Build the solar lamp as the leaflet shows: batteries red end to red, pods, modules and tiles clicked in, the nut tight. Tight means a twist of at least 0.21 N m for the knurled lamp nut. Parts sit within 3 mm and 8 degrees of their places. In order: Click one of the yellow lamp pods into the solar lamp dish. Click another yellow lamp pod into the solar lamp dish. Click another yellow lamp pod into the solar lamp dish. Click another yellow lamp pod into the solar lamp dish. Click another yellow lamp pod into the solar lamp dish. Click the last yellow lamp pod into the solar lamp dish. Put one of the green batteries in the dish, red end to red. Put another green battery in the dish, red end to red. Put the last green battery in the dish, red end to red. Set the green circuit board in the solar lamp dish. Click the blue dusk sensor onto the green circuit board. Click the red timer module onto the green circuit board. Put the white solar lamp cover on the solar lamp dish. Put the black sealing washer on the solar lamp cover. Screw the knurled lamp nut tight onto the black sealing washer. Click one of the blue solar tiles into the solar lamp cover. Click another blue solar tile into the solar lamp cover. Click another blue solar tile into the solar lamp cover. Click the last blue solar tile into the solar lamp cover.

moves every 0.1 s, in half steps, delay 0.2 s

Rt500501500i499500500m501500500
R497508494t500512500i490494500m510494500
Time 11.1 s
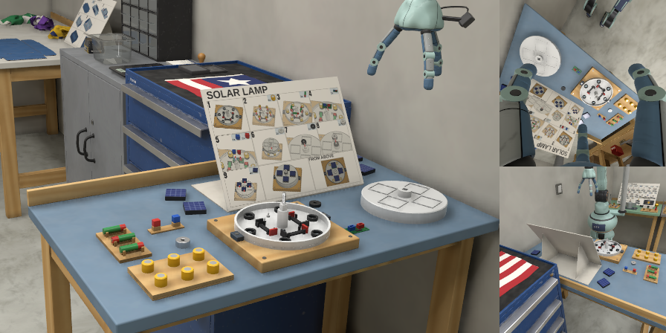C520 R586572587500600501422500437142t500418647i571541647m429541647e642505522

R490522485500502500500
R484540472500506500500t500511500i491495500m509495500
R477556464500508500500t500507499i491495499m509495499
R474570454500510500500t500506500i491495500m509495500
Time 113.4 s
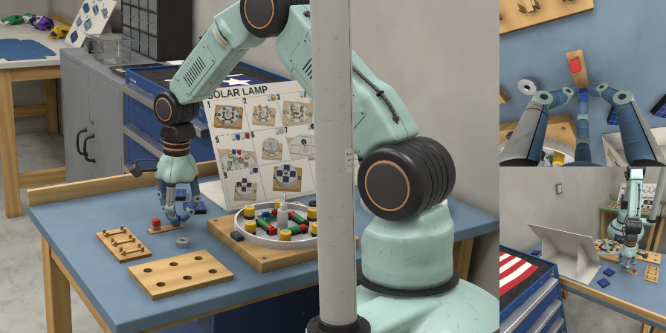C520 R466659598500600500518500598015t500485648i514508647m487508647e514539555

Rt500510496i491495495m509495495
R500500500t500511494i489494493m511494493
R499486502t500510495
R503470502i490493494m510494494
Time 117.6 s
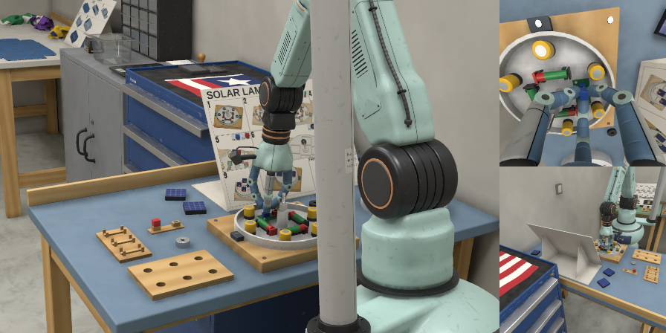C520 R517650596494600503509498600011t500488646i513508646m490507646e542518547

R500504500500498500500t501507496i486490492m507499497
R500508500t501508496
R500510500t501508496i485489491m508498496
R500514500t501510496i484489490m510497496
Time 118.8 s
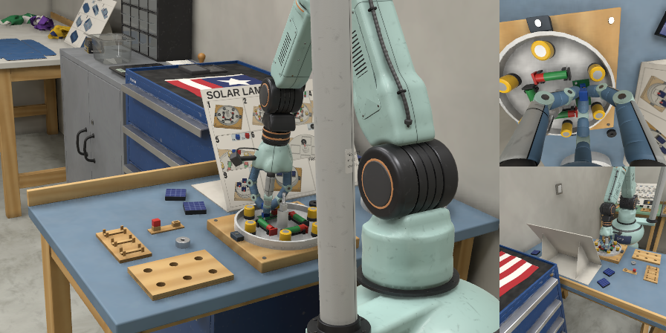C520 R517650596494600503508497600009t500488646i513507645m491506645e542519548

Rt501512494
Rt502512494
Rt502512494m510496495
Rt502512494
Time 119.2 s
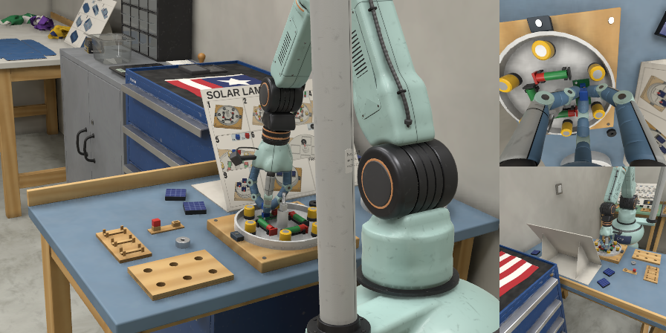C520 R517650596494600503508498600009t500488646i513507645m491506645e542518547

Rt502512494
Rt502512494
R500498500t502512494m509496495
R500496500t502512494
R499494502496494502500t501510495i486490492m507498497
R501496503490488506500t501508496i488491493m505499498
R502498504491490504500t501508496
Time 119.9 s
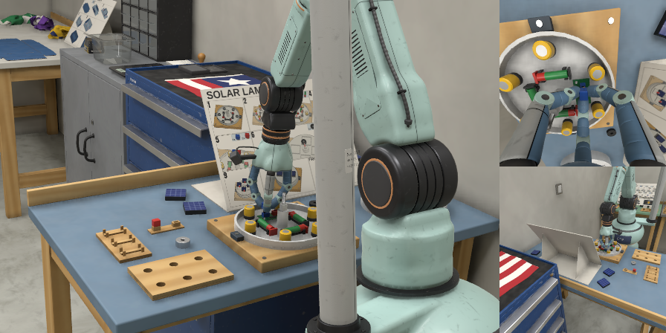C520 R517649596494600503508498600009t500488646i513507645m491506645e542518547

Rt501508496i486490492
R500500500497498501500t501508496i486489491
hold
R502500501500500500500
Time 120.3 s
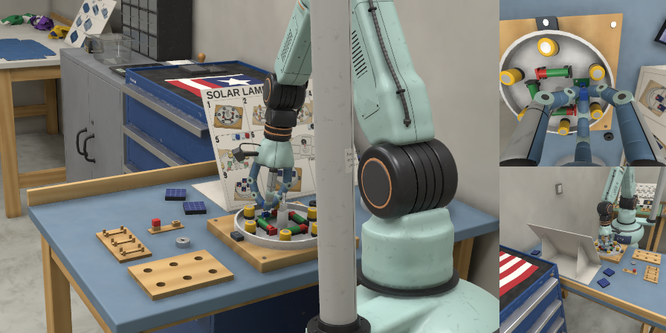C520 R517649597492600497502503600010t500488646i513508646m491507646e543519549

hold
R500502500
R500506500
R500506500
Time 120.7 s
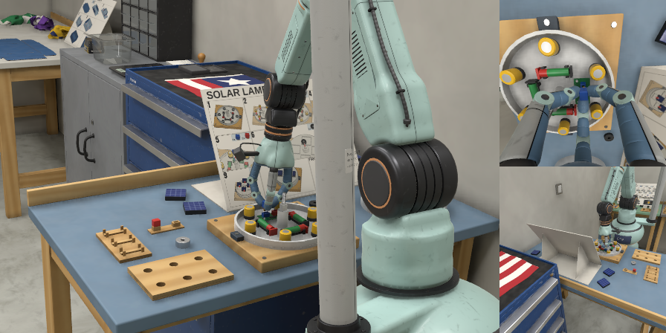C520 R517649597491600497502503600010t500488646i513507645m491507646e543519549

R500506500
R500506500
R500500500t501509495m506498497
Rt501511495i485489491m507498497
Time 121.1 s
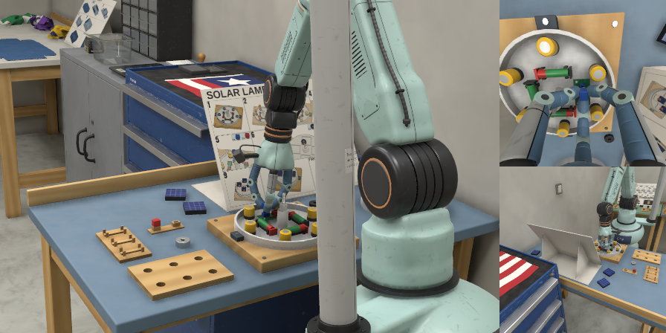C520 R517650597491600497502503600010t500488646i513507645m491506645e543520550

Rt501511495
Rt501511495
Rt501511495
Rt501510495i485489491
Rt501510495i486490492m506498497
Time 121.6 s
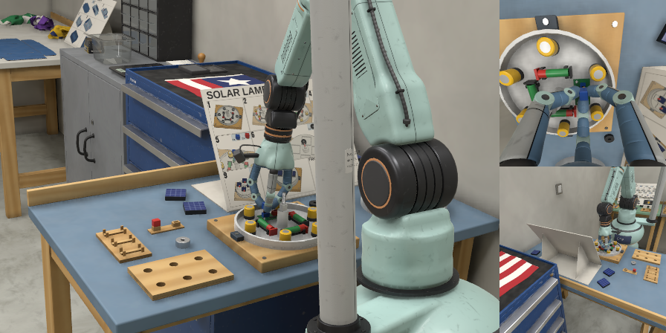C520 R517650597491600497502503600010t500488646i513507645m491507645e543520550

R500504500t501508496i487490493m505499498
R501508498501502498500t501509496i487490492
R501510498t501509495i485489491
R502514501t501511495m507497497
R502514501500500500500t501512494i484489491m509496496
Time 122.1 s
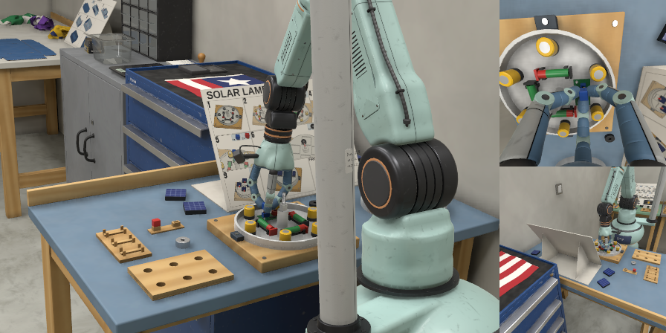C520 R517650597492600497503503600010t500488646i513507645m491507645e543520550

Rt501513493i484489490m509496495
Ri484492492m512492492
R500512500
hold
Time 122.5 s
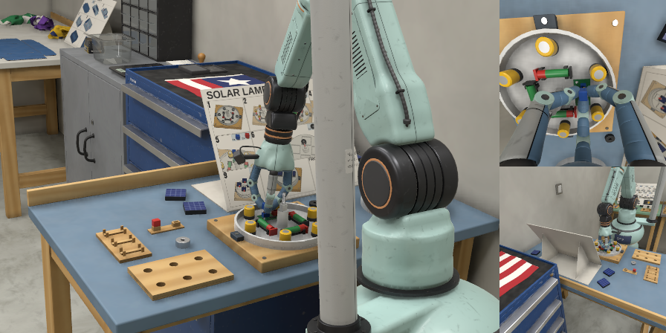C520 R517650597492600498503503600009t500488646i513507645m492506645e543520550

R500508500
R500500500
R500498500
hold
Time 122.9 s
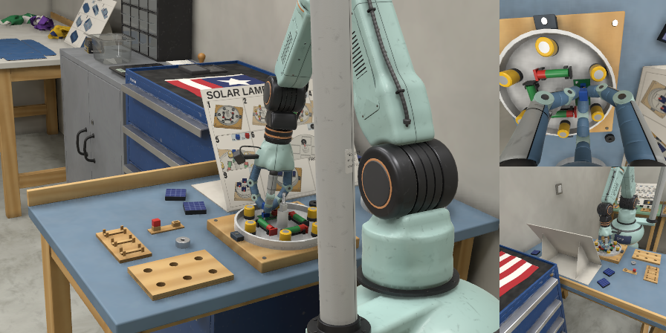C520 R517650597492600498503503600009t500488646i513507645m492506645e543520550

R500500500502500501500t500512494i486488491m511494493
hold
hold
R500498500
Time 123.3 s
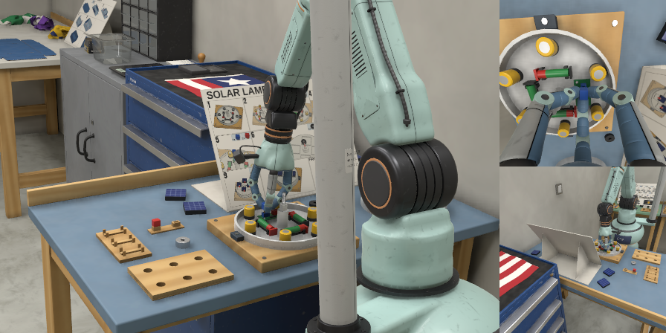C520 R517650597491600498503502600008t500488646i512508645m492505644e543519549

R500494500
R503494502494492503500i486487491m511495494
R504496505489484507500
R504498505492488507500
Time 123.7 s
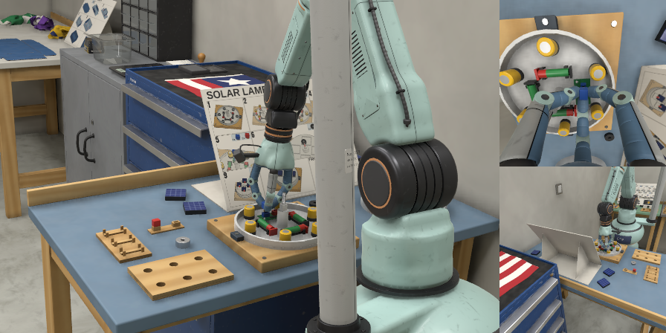C520 R517649597491600498502502600008t500488646i512508645m492505644e543519549

Rt500510495i489488492m509497495
Rt500509496i491489494m506498497
hold
R500502500i490489493m506498497
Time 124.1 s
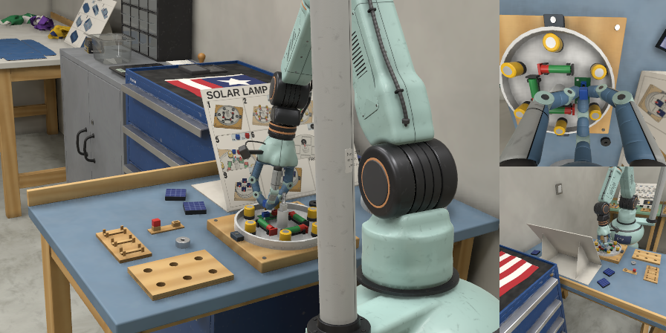C520 R518649597488599492495507600008t500488646i513508646m493505644e544520551

R500504500i490489493
R500506500
R500506500
R500506500
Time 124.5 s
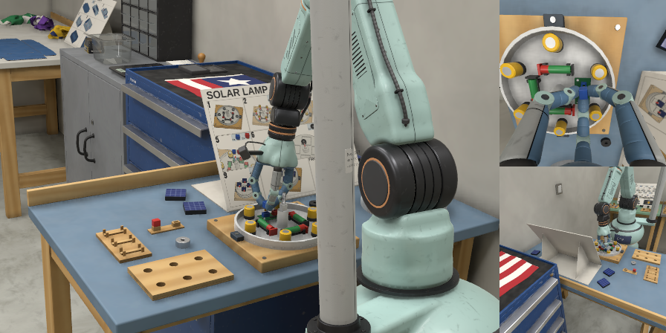C520 R518649597488599492495507600009t500487647i513507646m493506645e544520551

R500506500
R500506500
hold
R500500500t500511495i488487492
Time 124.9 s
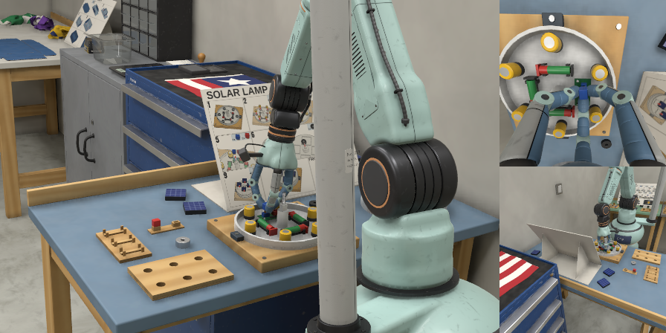C520 R518650597488599492495507600009t500487647i513507646m493506645e544521552

Rt500511494i487487491m507497496
hold
hold
hold
hold
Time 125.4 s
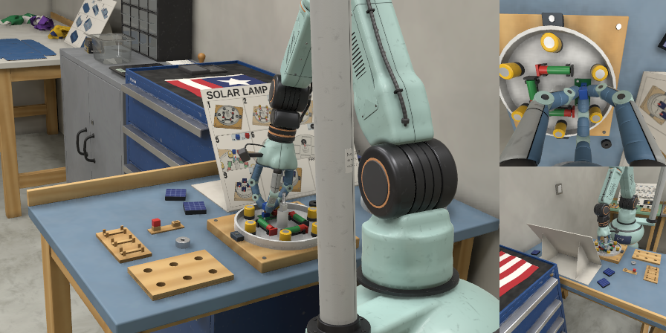C520 R518650597488599492495507600008t500488646i513507646m493506644e543521552

R500504500t500509495i489488492m504499498
R500508500
R500512500t500510496
R501514498t500511495i487487491m506498497
Rt500513494i486486490m508497496
Rm509497495
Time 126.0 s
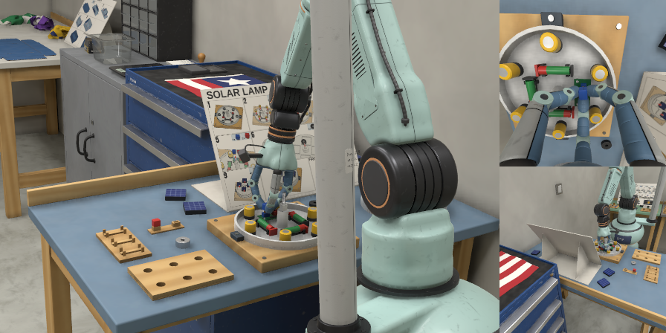C520 R518651597488599492495507600008t500487646i513507645m493505644e543521552

R500508500
Rm508497496
hold
R500514500
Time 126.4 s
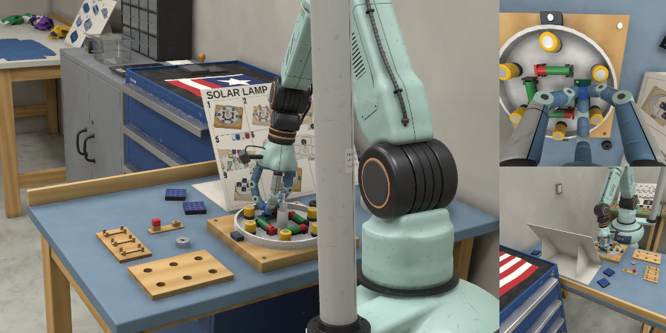C520 R518651597488599492495507600008t500487646i513506645m493505644e543521552

R500518500
R501518498
R501516498i485486489m506498497
hold
